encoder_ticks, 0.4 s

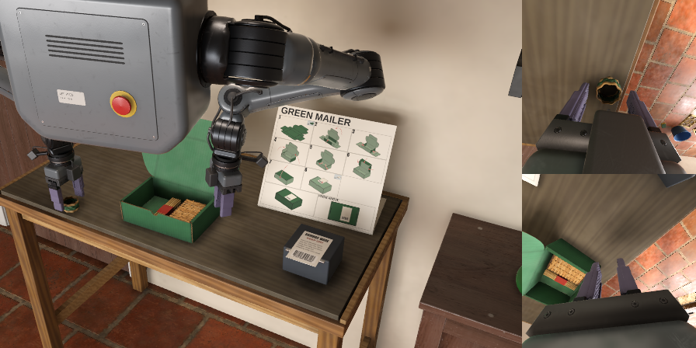R joints 68 35 -111 131 -69 -37 52, 229 -122 147, 2 9 -100, -78 -62 -7, 30. L joints 56 66 -107 108 -46 -26 22, 285 355 48, -1 0 -100, -98 20 1, 72. Torso joints 572. Base. Camera -844 -468 927, 83 19 -52, 24 -97 2
2823,2445,781,3535,1262,1630,2645,30,2691,2804,826,3282,1519,1756,2302,72,572,0,0,2048

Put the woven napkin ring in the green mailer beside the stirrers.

2824,2445,781,3536,1262,1630,2645,30,2680,2787,814,3256,1546,1758,2290,72,572,0,0,2048
